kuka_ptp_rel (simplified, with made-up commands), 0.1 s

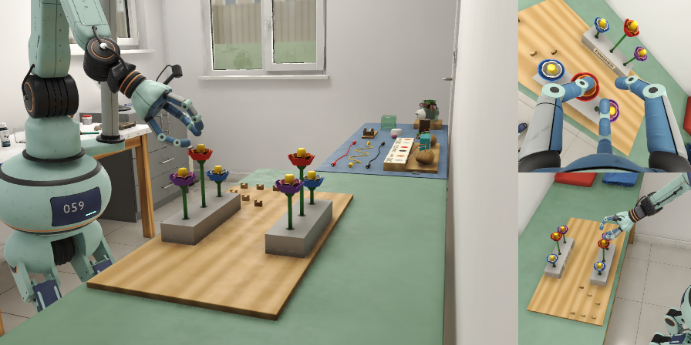R joints 6 5 131 -79 -32 136, 484 73 234, 63 44 -64, 60 -80 4, 36, tips 0 -26 147, 22 13 146, -22 13 147. Torso joints 255. Base. Camera 1316 -598 406, -67 70 -25, 73 68 -3

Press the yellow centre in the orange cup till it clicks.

PTP_REL {A1 -0.54, A2 0.30, A3 0.20, A4 1.74, A5 0.74, A6 -0.94}
GRIP(36.2)
